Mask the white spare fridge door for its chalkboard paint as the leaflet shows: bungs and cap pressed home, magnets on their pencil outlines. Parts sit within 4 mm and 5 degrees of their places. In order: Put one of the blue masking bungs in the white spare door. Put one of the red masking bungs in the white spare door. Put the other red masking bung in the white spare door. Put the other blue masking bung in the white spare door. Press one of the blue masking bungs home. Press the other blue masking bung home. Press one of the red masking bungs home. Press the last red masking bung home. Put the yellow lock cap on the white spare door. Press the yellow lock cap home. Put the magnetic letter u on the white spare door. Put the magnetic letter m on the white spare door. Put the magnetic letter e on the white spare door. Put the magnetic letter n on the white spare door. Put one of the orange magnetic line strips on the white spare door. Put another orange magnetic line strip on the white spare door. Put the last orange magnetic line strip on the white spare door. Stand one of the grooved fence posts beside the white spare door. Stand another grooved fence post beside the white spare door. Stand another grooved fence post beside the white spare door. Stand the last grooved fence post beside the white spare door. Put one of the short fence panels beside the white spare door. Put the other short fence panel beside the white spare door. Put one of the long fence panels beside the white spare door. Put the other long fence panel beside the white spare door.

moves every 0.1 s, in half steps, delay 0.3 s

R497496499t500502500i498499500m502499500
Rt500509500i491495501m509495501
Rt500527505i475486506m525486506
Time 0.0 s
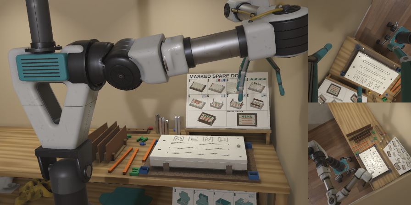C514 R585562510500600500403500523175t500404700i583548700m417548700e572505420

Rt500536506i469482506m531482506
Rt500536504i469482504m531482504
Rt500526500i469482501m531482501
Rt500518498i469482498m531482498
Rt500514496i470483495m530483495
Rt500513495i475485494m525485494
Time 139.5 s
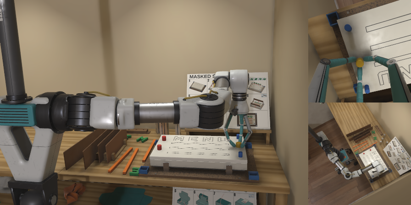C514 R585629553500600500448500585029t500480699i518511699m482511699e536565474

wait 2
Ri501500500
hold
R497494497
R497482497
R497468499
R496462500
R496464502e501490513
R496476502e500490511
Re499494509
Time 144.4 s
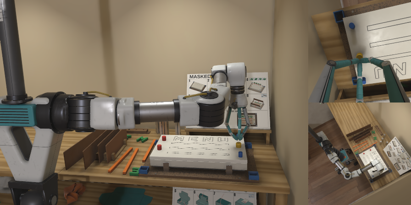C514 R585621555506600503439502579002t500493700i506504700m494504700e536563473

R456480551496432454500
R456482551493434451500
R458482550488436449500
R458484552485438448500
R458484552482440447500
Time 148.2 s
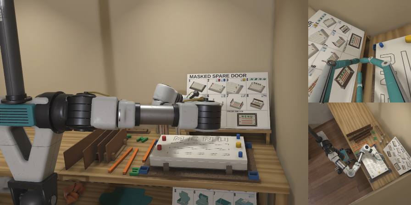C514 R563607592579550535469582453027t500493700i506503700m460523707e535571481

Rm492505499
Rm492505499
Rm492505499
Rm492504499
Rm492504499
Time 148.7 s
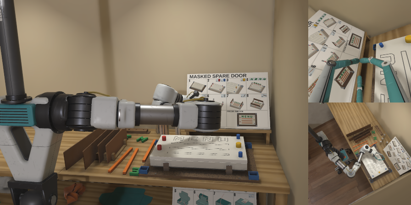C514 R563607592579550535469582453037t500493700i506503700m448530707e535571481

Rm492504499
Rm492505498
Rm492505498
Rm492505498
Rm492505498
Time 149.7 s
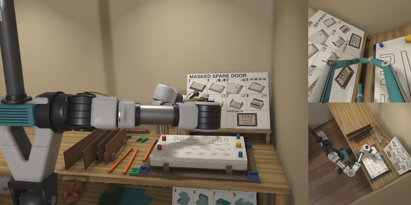C514 R563607592579550535469582453057t500493700i506503700m421545702e535571481

R498504501
R500518504
R501538508499500498500
R501556513
R501562519501500497500
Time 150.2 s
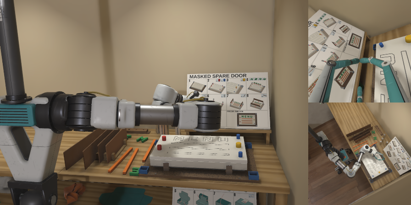C514 R563607593579550535469582453061t500493700i506503700m417549700e535571481

R501560523503500497500
R502554532506500493500
R503550544508500493500
R503544549504504494500
R499538546499512498500
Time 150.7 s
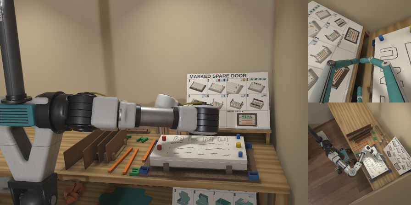C514 R564619596580549535470583453061t500493700i506503700m417549700e534575484

R497532534496514502500
R494528518497510503500
R499516503490504502500
R504502494480500499500m499501499
R509496485473500498500m498506497
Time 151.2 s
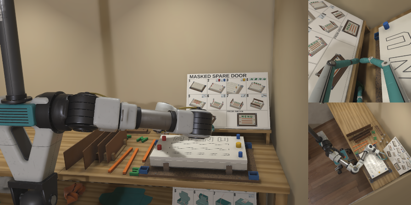C514 R565630606583547530468584456060t500493700i506503700m417548700e530583497

R512494476478500498500m497512496
R514496466485500500500m495517494
R522498463m491519493
R533496469493500499500m495507497
R542494476m501494503
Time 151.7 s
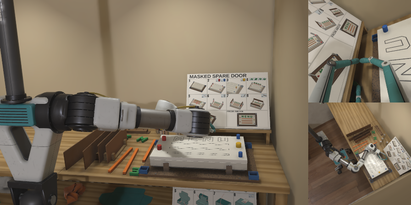C514 R566629603583550524468578447059t500493700i506503700m419545700e530582499

R554496480m503488505e508484477
R562496483497500497500m503484505e508484477
R559492486m504493503
R551494488m503501501
R534490493499500498500m502505499
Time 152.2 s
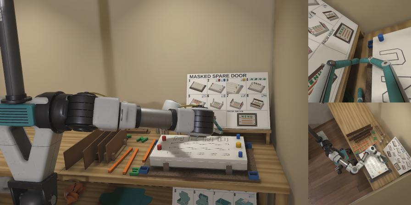C514 R576630598583551522468576443063t500493700i506503700m414549699e532580493

R515484494
R501476497
R497472499
R497478499
R497486499
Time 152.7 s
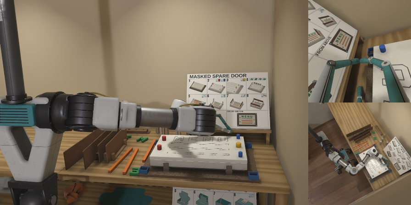C514 R584628596584550521469576442061t500493700i506503700m417547700e533578490

hold
hold
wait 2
R493496499
R478496498504498498500
R460496501508498494500
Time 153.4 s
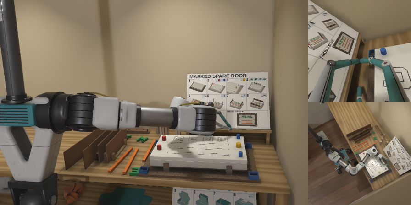C514 R584625596584550521469576442061t500493700i506503700m417548699e533577490

R442498502514498492500
R431498505516498491500
R427496506517498493500
R427496506516498496500
R437496504514498497500
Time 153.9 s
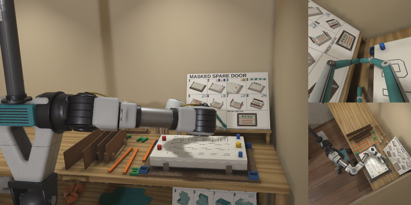C514 R578625597585546525472580446061t500493700i506503700m417548699e533578490

R448498504510498498500
R468498502
R483496501
hold
hold
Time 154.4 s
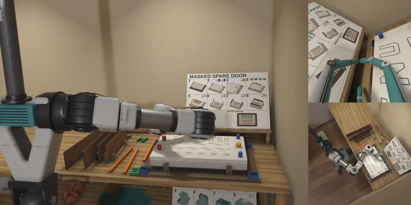C514 R564625598586541531475585454061t500493700i506503700m417548699e532581491

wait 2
R503504512504500498500
R506512526508500499500
R508518536511498500500
R507518538509498501500e493508520
R507514532506498500500
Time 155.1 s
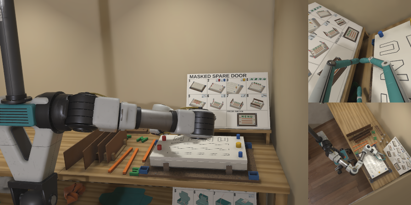C514 R563625599586541531476586455061t500493700i506503700m417548699e532582492

R506512526506498500500
R502514514
R500516504503500501500
hold
R499504498m500501500
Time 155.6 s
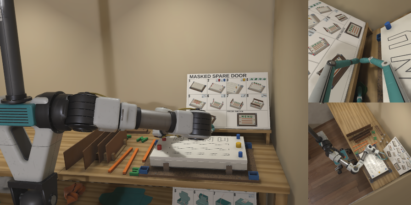C514 R566629607586539535476589460061t500493700i506503700m417548699e530584497

R507498495496502506500
R516496491490504513500m499503500
R526494489483506518500m499505499
R530494490481508521500m499506499
R534496488478508524500m500505499
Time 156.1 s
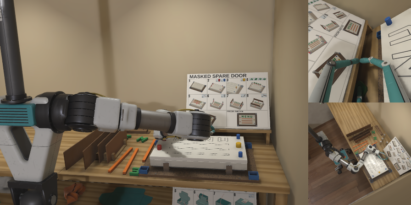C514 R567631607585541534474588460060t500493700i506503700m417547700e530584497

R540496486478510524500m501502500
R545498479479510524500m502498500
R549498478484508519500m503495501
R545498479489506515500m502492501
R538496482493506509500m500497500
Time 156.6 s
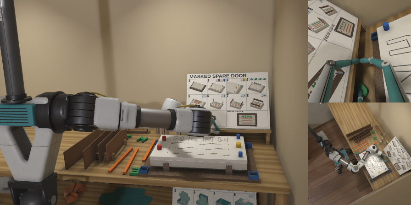C514 R573632604579557523459577451063t500493700i506503700m416552699e531581498

R533496486495506504500m499501500
R532496489494504502500
R523496493m499502500
hold
hold
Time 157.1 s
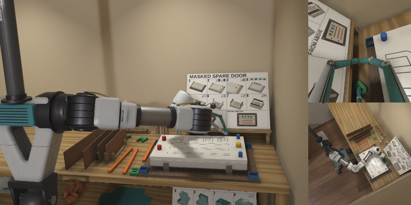C514 R583633600573567513448567447060t500493700i506503700m418546700e531578499

hold
R519494492498502501500
R539494489496504500500
R549492488496506500500
R546494490496504500500
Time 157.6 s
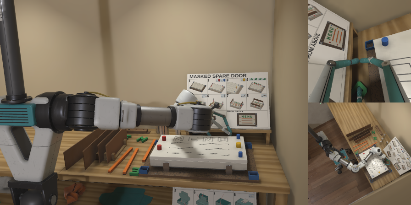C514 R586633599573568511447566446061t500493700i506503700m416548699e531578499

R543494489497504499500
R540494488499504498500
R538494487501504497500
R535496486503506497500
R533496484506506498500
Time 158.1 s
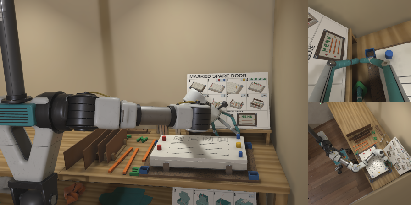C514 R596633596573568507445564446061t500493700i506503700m416548699e531578500

R528498484506508498500e500498500
R528498484507508497500e501496497
R527498482507508497500
R528500480509510496500
R530500479509510496500
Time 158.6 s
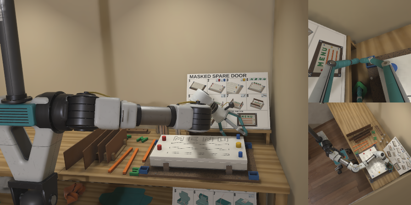C514 R604633594574567505444566451061t500493700i506503700m416548699e531578500

R535500479511512495500
R540500477512512497500
R546502475514516497500
R551504471514518497500
R552504470513518499500
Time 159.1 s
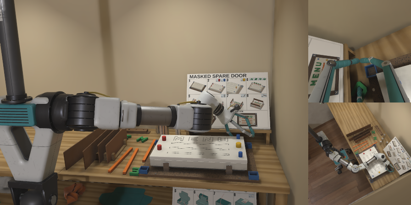C514 R612633590576564504442571460061t500493700i506503700m416548699e531578498

R552502468511518500500
R549500467509518501500
R546498466505518502500
R536496466499518503500
R524494464495516504500
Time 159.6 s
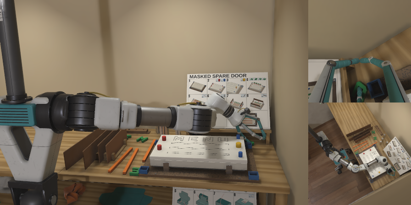C514 R624635583577564500438574474061t500493700i506503700m416548699e531579499

R511492459492516506500
R507490449490516506500
R501490445492516506500
R497490445491514504500
R492492449493512503500
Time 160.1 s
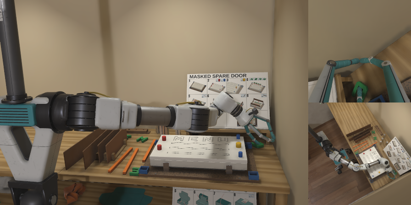C514 R630635575574566489433572481061t500493700i506503700m416548699e529579503

R489492453493512503500
R484492450493512503500
R482492445493512505500
R483492442493510505500
R486492450495508504500
